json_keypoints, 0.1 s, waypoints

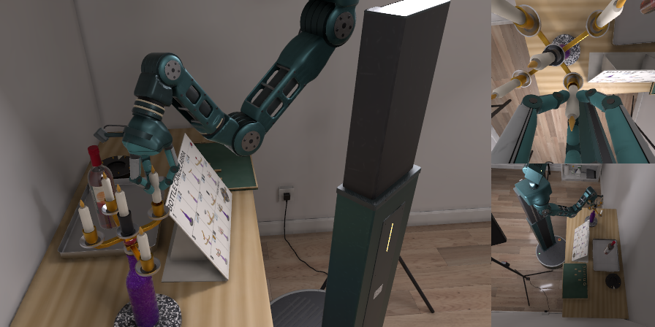R 151 491 409, 0 0 -100, 26 -96 0, 14, tips 0 -15 152, 13 7 152, -13 8 152. Base. Camera -511 856 901, 61 -59 -52, -70 -71 -2
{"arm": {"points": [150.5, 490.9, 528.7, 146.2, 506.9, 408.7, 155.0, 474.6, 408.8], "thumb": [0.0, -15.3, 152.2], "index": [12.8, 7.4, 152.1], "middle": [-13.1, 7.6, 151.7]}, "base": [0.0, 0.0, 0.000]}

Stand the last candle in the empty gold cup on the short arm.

{"arm": {"points": [150.5, 491.2, 509.5, 148.2, 501.2, 389.5, 153.3, 481.8, 389.5], "thumb": [0.0, -4.1, 146.8], "index": [-1.7, -1.3, 143.6], "middle": [1.1, 0.0, 144.2]}, "base": [-0.1, 0.0, -0.001]}
